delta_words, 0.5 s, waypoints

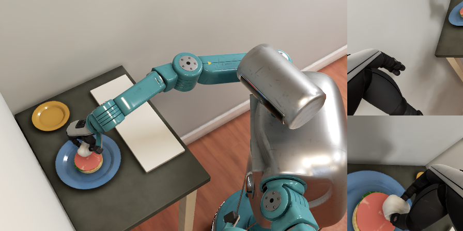R -277 1079 661, 0 100 0, -94 -1 34, 14, tips 15 24 124, 16 63 125, 7 43 68. L 3 888 235, 0 100 0, 100 0 -9, 96, tips 15 12 123, 21 -106 124, 4 -106 125. Base. Camera 1156, 0 81 59, 100 0 0

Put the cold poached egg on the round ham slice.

R right 3 down 2 near 16 ccw 2 close 14t500502500i500497499m500500500 L right 0 B500500500
